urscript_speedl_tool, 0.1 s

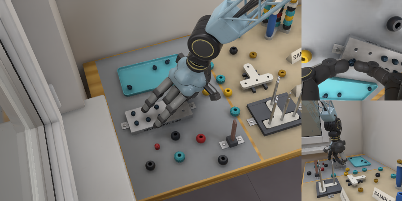R 22 902 707, -24 97 7, -79 -15 -59, 8, tips 0 -17 158, 30 110 168, 0 14 160, -30 110 168. Base. Camera 1715, -6 78 62, 100 8 0

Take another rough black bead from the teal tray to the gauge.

speedl(in_tool([0.000, -0.008, 0.006, 0.00, 0.00, 0.00]), a=5)
rq_move(255)
set_thumb([0.000, 0.000, 0.000])
set_index([0.000, 0.000, 0.000])
set_middle([0.000, 0.000, 0.000])
set_ring([0.000, 0.000, 0.000])
set_base([0.000, 0.000, 0.00])
